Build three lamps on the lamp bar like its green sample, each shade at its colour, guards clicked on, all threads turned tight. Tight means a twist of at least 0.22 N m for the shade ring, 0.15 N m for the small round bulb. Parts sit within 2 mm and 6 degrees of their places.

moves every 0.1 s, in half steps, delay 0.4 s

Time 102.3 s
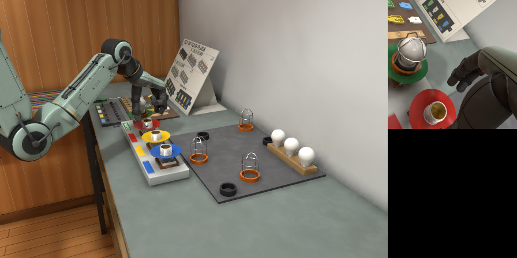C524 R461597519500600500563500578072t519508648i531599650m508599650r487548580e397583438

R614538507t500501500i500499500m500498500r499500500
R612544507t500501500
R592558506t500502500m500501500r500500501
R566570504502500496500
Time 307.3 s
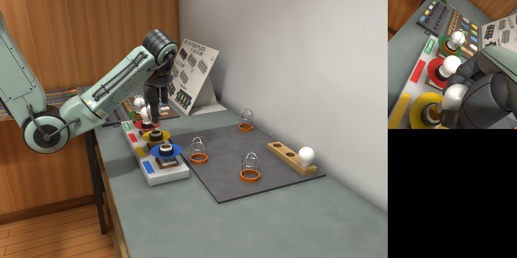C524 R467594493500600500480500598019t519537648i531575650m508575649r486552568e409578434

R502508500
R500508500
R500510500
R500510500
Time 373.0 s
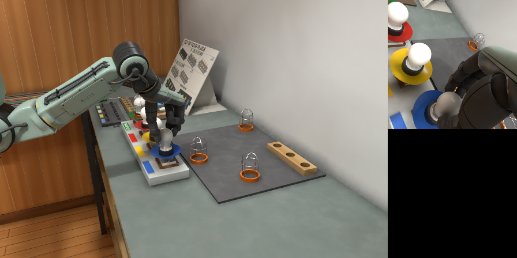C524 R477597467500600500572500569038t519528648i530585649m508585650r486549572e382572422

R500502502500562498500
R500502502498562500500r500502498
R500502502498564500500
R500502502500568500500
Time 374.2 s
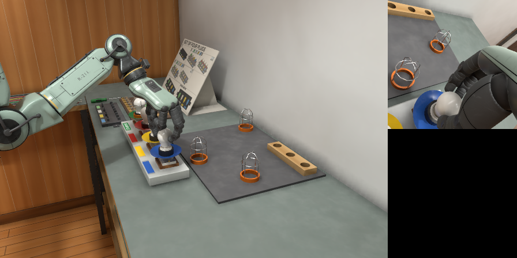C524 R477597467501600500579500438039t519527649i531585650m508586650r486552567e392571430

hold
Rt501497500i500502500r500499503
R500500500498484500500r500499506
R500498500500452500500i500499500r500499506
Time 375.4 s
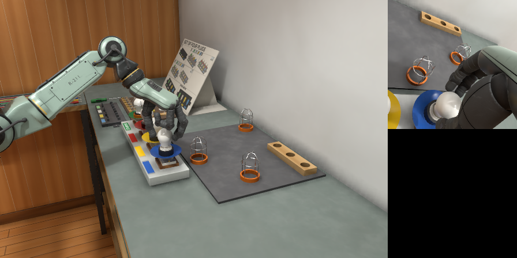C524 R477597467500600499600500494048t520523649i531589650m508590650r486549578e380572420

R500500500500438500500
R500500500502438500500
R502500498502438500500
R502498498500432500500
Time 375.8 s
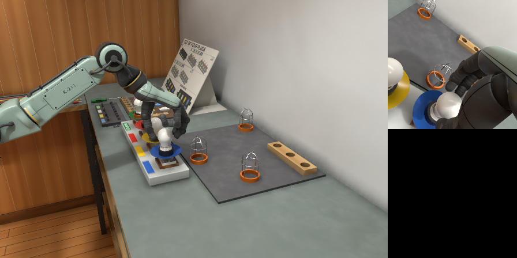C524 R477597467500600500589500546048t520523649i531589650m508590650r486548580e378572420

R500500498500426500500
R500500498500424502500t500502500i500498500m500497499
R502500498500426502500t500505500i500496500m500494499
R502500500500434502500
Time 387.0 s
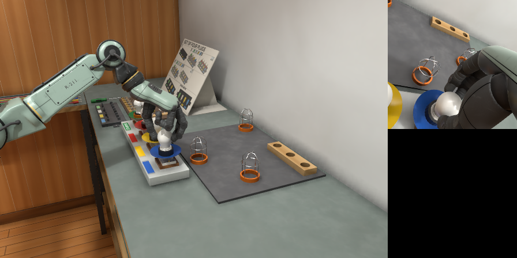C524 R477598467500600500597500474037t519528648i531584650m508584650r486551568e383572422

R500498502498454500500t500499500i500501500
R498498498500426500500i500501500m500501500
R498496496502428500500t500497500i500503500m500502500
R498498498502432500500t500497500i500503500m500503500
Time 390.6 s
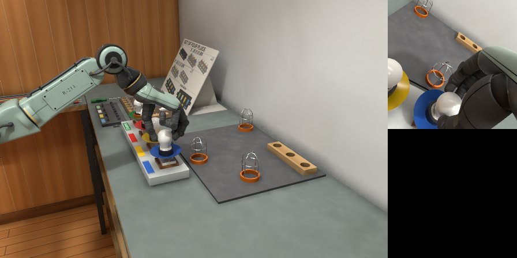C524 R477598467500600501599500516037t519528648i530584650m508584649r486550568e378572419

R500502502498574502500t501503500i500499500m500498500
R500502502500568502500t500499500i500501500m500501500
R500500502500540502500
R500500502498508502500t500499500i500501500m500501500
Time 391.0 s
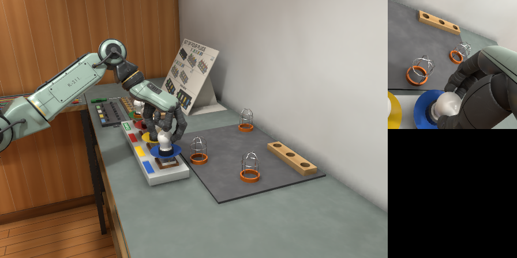C524 R477598467501600501591500460037t519528648i531584650m508584649r486552568e385572424

R500500502498496500500t500499500i500501500
Rt500497500i500503500m500503500
Rt500497500
R500500500m500503500
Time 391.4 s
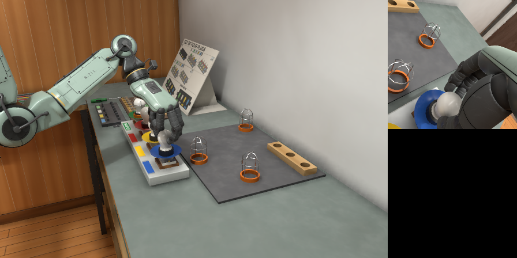C524 R477598467500600500575500434041t519526649i531586650m508586650r486552568e392571430

R500500500500494500500i500501500m500501500r500498504
R500498498500466500500t501499500r500499506
R500496498500434500500i500501500r500499506
R498496498500424500500r500499506
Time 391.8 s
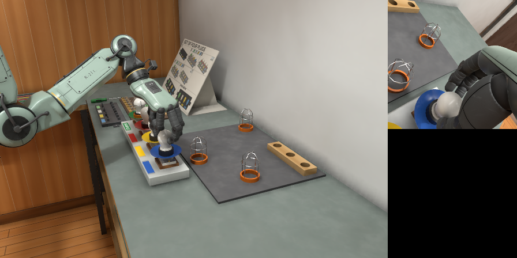C524 R477598467500600500576500435046t519524649i531588650m508589650r486552568e391571430

R498496498502428500500r500498505
R500498500502430498500r500498505
R500498500502432498500
R498496500500436498500
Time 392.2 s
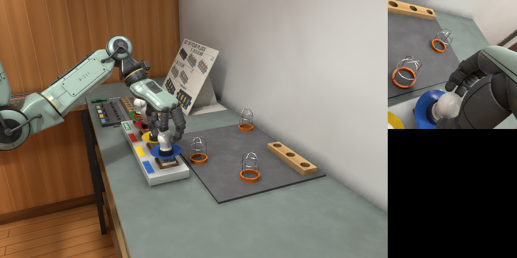C524 R477598467500600499595500470048t519523649i531589650m508590650r486550575e384572423

R500496498500438498500
R500498498502438500500
R500498498502438500500
R500498498500440500500
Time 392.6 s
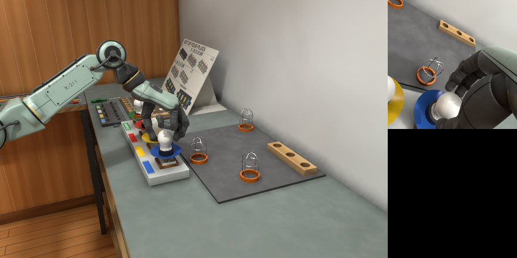C524 R477597467500600500598500520048t519523649i531590650m508590650r487548580e378572419

R500500498500438500500
R502500500500432500500
R502500498500428500500
R502500498500428502500t500503500i500497500m500497500
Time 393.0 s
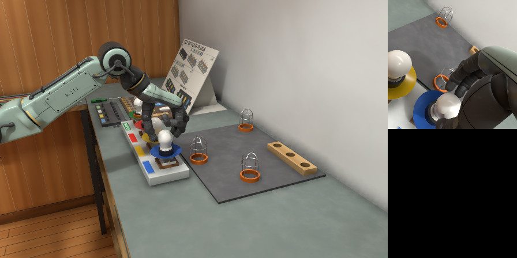C524 R476597467500600500578500563048t519523649i531590650m508590650r487548580e380572421

R500500498500428502500t500505500i500495500m500495500
R500500498500436502500i500495500m500495500
R502500500500458502500t500504500i500496500m500496500
R500500500500478502500t500501500i500499500m500499500
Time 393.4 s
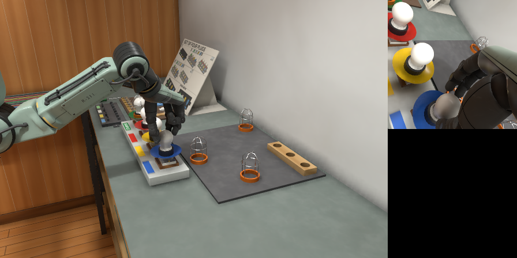C524 R477597467501600500541500591048t519523649i531590650m508590650r487548580e392572424

R498500500500490502500t500504499i499498499m500498499r500500498
R500500500t500509498i499496499m500496498r500500496
Rt500510498
Rt500510498i500495499m500495499r500500496
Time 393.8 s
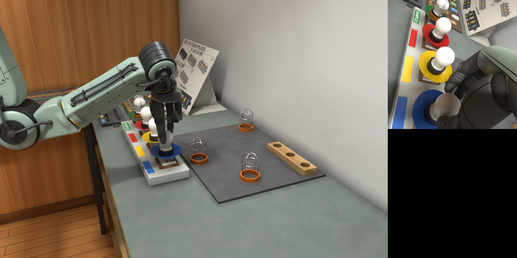C524 R477597467501600501503499600039t520527649i531585650m508585650r487548580e402570425

R500500500500506500500t501515497i499492499m500493498r500500497
R500500500500516500500t502520495i499490498m499490497r500500497
R500500500500536500500r500501497
R498500500500562500500t502521495i499490498m499489497r500501497
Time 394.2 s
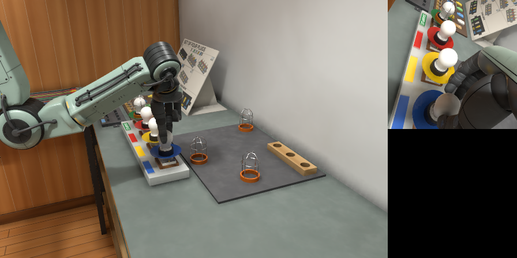C524 R477597467500600501500499600036t520528648i531584650m508584649r487548575e403570425

R498502500500578500500r500501497
R498502502500576500500m500490497r500501497
R498500502500570498500
R500502500498570498500
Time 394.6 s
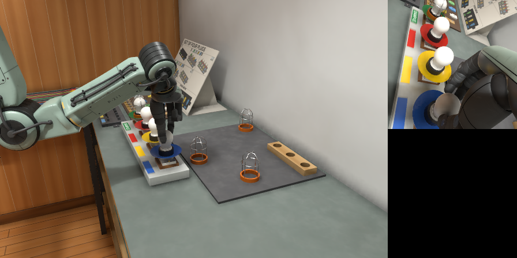C524 R477597467500600500527500596035t519529648i531583650m507583649r486549571e395571424

R500502500498568500500r500502499
R498500502500564500500
R498502502500562498500
R500502500500556498500
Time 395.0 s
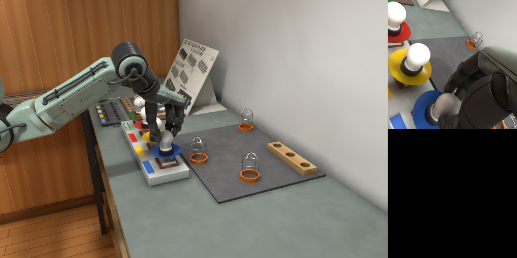C524 R477597467500600500570500572035t519529648i531583650m508583649r486550569e381572422

R500500500500548500500t506520495m500489497
R500502500498542502500
R500502500498538502500t509520495
R500502500500538500500
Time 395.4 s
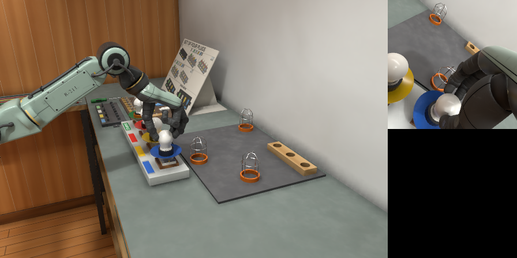C524 R477597467501600501596499527034t516530648i531582650m508584650r486552568e377572419

R500502500500540500500
R500502500500540502500
R500504500500538502500t510520496m499488496
R500504500498534502500
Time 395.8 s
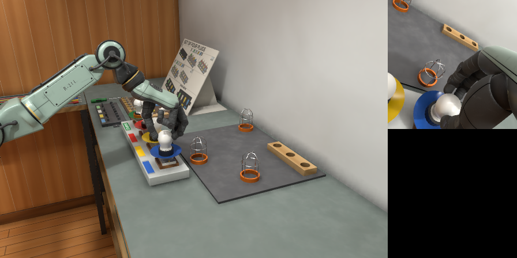C524 R477597467500600500600500501034t515530648i531582650m509584650r486552568e379572420

R498506500498524502500
R498506500500516502500t511519495
R500500500500498500500
hold
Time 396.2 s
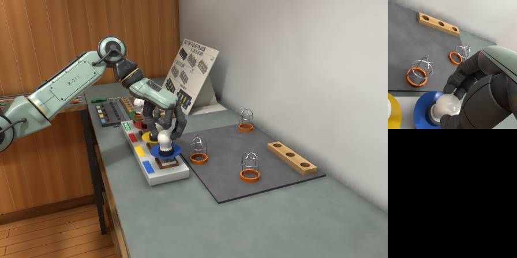C524 R477597467501600501596499473033t516531648i531581650m509584650r486552568e384572423

hold
Ri498491497
hold
Rt504515497i498492498m499491497
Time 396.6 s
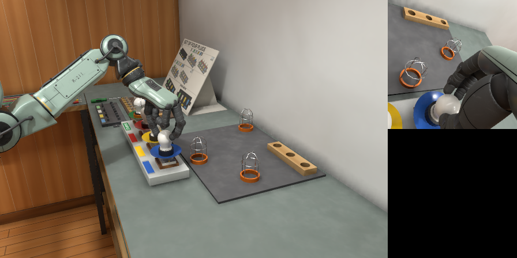C524 R477596467501600500595499468032t520531648i531581650m508583650r486552568e384572423

R500500500t502506499i499497500m500496499
R500498500t500499500i500500501m500501500
R500498500i500501500
R500496500t500499500i500501500m500501500
Ri500501500m500501500
Rt500498500i500503500m500503500
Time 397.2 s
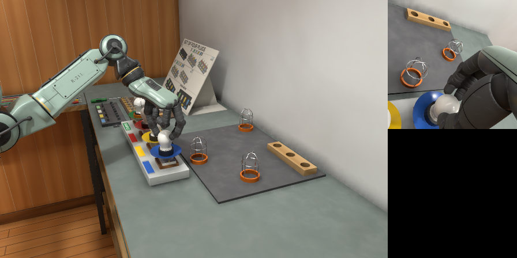C524 R477596467501600500595499468033t521530648i531582650m508584650r486552568e384572423

Rt500494500i500507500m500506500r500499503
Rt499494500m500504500r500497507
Rt499495500r500497508
R500500500500498500500t499498500i499500500r500498507
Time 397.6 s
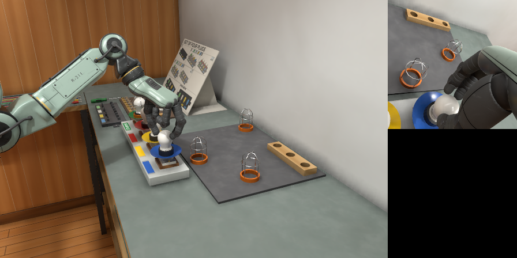C524 R477595467501600500595499468036t521529648i531584650m508586650r486552568e385572423

R500502500500482500500i499500500r500499505
R500502500500464500500t500502501i500498500m500498500r500500504
R500504498500450500500t500505501i500495500m500495500
R500504498500440500500m500495500
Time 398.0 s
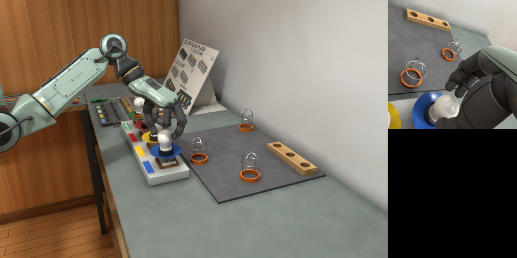C524 R477596467501600500595499468048t520523648i531590650m508590650r487549576e385572423

R500504498500450500500t500505500i500495500m500495500
R502506498500468500500t500505499r500500499
R500506498500484500500t500508498i500496499m500497499r500500497
R500504498500494500500t500512497i499496499m500496498r500500496
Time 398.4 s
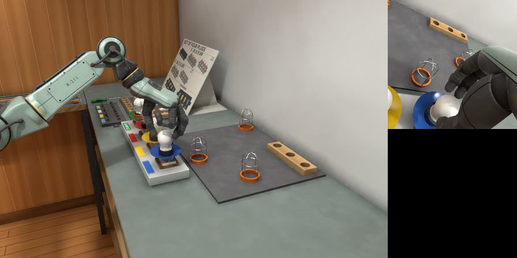C524 R477596467500600500600500504040t520527649i531585650m508586650r487549580e379572420

R500504500t500510498
Rt500511498i499495499m500494499r500500497
Rt500512498i500494499m500494499r500500497
R500504500500510500500t500519495i499491498m500491497r500500497
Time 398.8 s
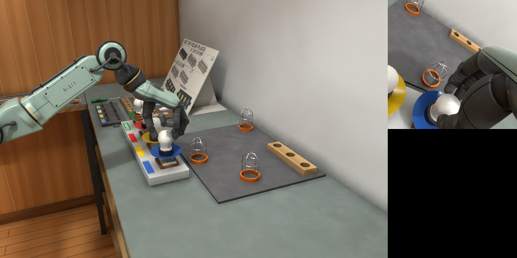C524 R477597467500600500598500520035t520529649i531583650m508584650r487549577e378572419

R500504500500522500500t500522495i499490498m500490497r500501497
R500504500500530500500m500489497r500501497
R500504498500536500500t503522495r500501497
R502504498500538500500r500501497
R502506498500538502500
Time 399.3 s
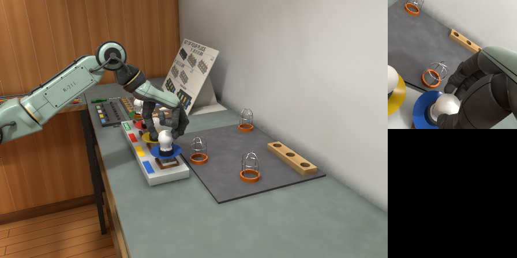C524 R477597467500600500599500512034t519530648i531582650m508584650r487549573e378572419

R500506498500538502500t509522495m499488496r500501498
R500506498498540502500t512522495r500501498
R500506498498540502500
R500506500500540500500t514522495
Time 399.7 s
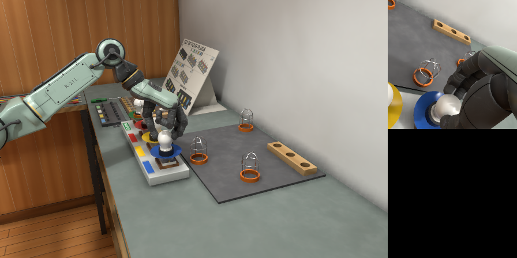C524 R477597467501600500599500490033t514530648i531580650m509584650r486550569e381572421

R500506500500528500500
hold
hold
R498504498t508519495i498494498m499489496
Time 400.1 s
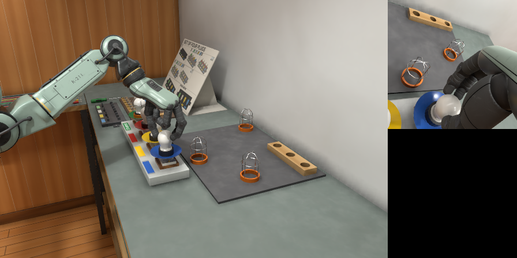C524 R477597467501600501592500460033t514530648i532580650m509584650r486551567e386572424

R498502498t503508499i499497500m499495499
R500498498t499500500i500501500m501500500
R500494496t498499500m500501500
R498494498t499499500
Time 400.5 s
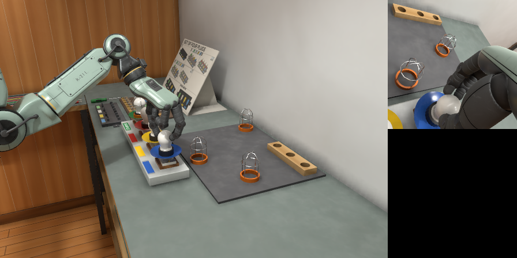C524 R477596468500600500590500456033t519531649i531580650m508585650r486551567e387572425

Rt499499500i500501500m500501500
Rt500498500i500502500m500502500
Rt500494500i500507500m500506500r500499502
Rt501494500i500508500r500499506
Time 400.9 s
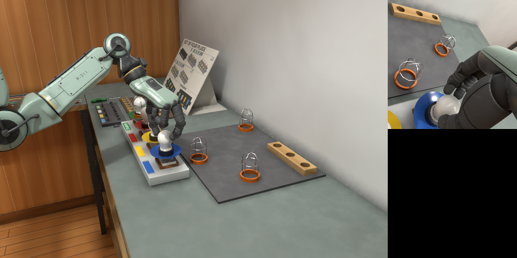C524 R477596467500600500590500456036t518529649i531581650m509586650r486551567e387572426

Ri499506500m500503500r500499508
Rt501498500m499500500r500499507
R502498500t501499500m500499500r500499506
R504484498t501496500i500504500m500503500r500499504
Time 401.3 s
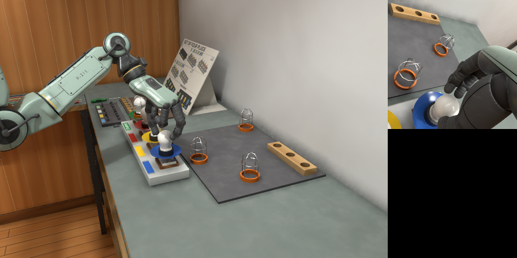C524 R477596467500600500589500455048t518523649i532589650m509591650r487550571e388572426

R514468497500496502500t501493500i500507500m500506500r500499503
R543464491500490502500t500492500i500508500m500508500
R573472483500484500500
R598486476500476500500t500497500
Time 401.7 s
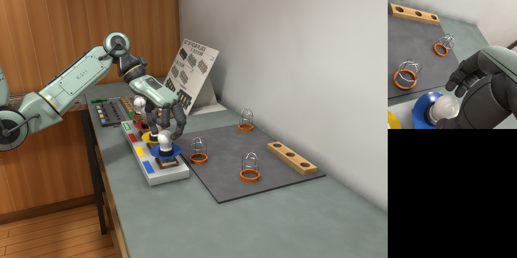C524 R477594467500600500589500455050t519522649i531591650m508591650r487549578e388572426

R614496473500472500500
R620500472500472498500
R620502472500470496500
R618506471500470496500
